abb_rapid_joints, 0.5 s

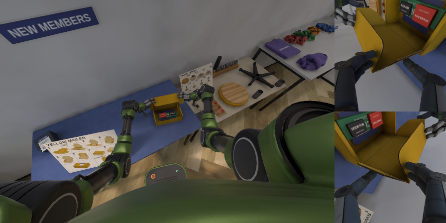R joints 19 18 71 21 -77 -95, 638 -241 191, 38 79 -48, -3 53 85, 59, tips 0 -36 145, 12 37 146, -12 43 147. L joints -11 12 80 10 -70 -60, 629 4 192, 45 -75 -48, -1 53 -84, 57, tips 0 35 145, 12 -36 146, -12 -43 147. Torso joints 784. Base. Camera 97 -14 992, 48 -10 -87, -20 -98 0
T_ROB_R: MoveAbsJ [18.7,18.2,71.0,21.1,-76.8,-95.2], vmax, fine, tool0;
T_ROB_R: g_MoveTo 59.2;
T_ROB_R: Set_thumb [0.0,-36.2,145.3];
T_ROB_R: Set_index [11.5,37.1,146.5];
T_ROB_R: Set_middle [-11.5,43.1,146.7];
T_ROB_L: MoveAbsJ [-10.9,11.8,80.1,10.2,-69.7,-60.0], vmax, fine, tool0;
T_ROB_L: g_MoveTo 57.3;
T_ROB_L: Set_thumb [0.0,34.9,145.2];
T_ROB_L: Set_index [11.5,-36.1,146.3];
T_ROB_L: Set_middle [-11.5,-42.9,146.9];
Set_torso [783.7];
Set_base [0.0,0.0,0.0];

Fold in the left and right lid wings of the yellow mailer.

T_ROB_R: MoveAbsJ [22.3,20.2,59.7,38.1,-79.0,-93.3], vmax, fine, tool0;
T_ROB_R: g_MoveTo 61.2;
T_ROB_R: Set_thumb [0.0,-39.4,145.4];
T_ROB_R: Set_index [11.5,37.7,146.5];
T_ROB_R: Set_middle [-11.5,38.1,146.7];
T_ROB_L: MoveAbsJ [-7.5,10.2,74.0,31.6,-62.7,-61.1], vmax, fine, tool0;
T_ROB_L: g_MoveTo 62.5;
T_ROB_L: Set_thumb [0.0,37.5,145.2];
T_ROB_L: Set_index [11.5,-39.2,146.3];
T_ROB_L: Set_middle [-11.5,-43.0,146.9];
Set_base [0.1,-0.1,0.0];
